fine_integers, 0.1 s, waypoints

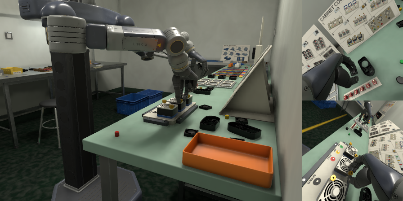R 513 -57 69, -1 0 -100, 5 100 0, 16, tips 15 31 124, 24 63 126, 6 63 125, -10 40 66, -21 39 60. L 450 405 98, 0 0 -100, -100 0 0, 22, tips 16 -28 125, 24 -65 125, 6 -65 125, -10 -40 66, -22 -40 59. Base. Camera 775 -791 267, -45 85 -26, 88 47 0
51266,-5683,6917,-764,-31337,24,1647,1454,3146,12383,2410,6287,12587,580,6300,12507,-1001,4040,6627,-2146,3888,5969,44958,40453,9837,22217,-22183,60,2234,1562,-2806,12472,2371,-6539,12533,632,-6541,12482,-980,-4018,6614,-2159,-3958,5943,0,0,0

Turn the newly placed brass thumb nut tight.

51209,-5546,6892,6387,-30681,58,1612,1456,3127,12386,2409,6291,12586,579,6256,12503,-1004,4054,6597,-2108,3928,5944,44939,40480,9806,22096,-22350,-29,2191,1550,-2819,12471,2465,-6614,12533,631,-6559,12489,-984,-4012,6559,-2101,-3961,5887,20,-30,0
